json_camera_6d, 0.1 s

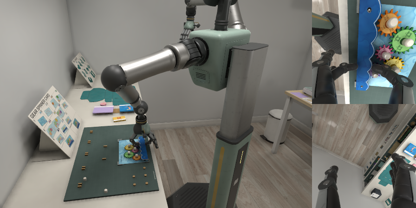R 261 -504 1686, -1 91 42, -72 28 -63, 126, tips 0 -75 145, 23 74 147, 0 74 147, -23 74 147. L -75 231 1193, 2 91 42, -99 8 -14, 29, tips 0 26 129, 23 -77 145, 0 -21 131, -23 -78 145. Base. Camera 744, 1 -91 -42
{"right": {"position": [0.261, -0.504, 1.686], "rotation": [0.690, 0.312, -0.653, -0.724, 0.284, -0.628], "gripper": 0.126, "thumb": [0.000, -0.075, 0.145], "index": [0.023, 0.074, 0.147], "middle": [0.000, 0.074, 0.147], "ring": [-0.023, 0.074, 0.147]}, "left": {"position": [-0.075, 0.231, 1.193], "rotation": [0.162, 0.410, -0.898, -0.987, 0.082, -0.140], "gripper": 0.029, "thumb": [0.000, 0.026, 0.129], "index": [0.023, -0.077, 0.145], "middle": [0.000, -0.021, 0.131], "ring": [-0.023, -0.078, 0.145]}, "base": [0.000, 0.000, 0.000]}

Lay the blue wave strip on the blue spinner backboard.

{"right": {"position": [0.261, -0.504, 1.686], "rotation": [0.690, 0.313, -0.653, -0.724, 0.284, -0.629], "gripper": 0.126, "thumb": [0.000, -0.075, 0.145], "index": [0.023, 0.074, 0.147], "middle": [0.000, 0.074, 0.147], "ring": [-0.023, 0.074, 0.147]}, "left": {"position": [-0.075, 0.235, 1.194], "rotation": [0.161, 0.410, -0.898, -0.987, 0.082, -0.140], "gripper": 0.014, "thumb": [0.000, 0.022, 0.127], "index": [0.023, -0.077, 0.146], "middle": [0.000, -0.013, 0.128], "ring": [-0.023, -0.078, 0.145]}, "base": [0.000, 0.000, 0.000]}
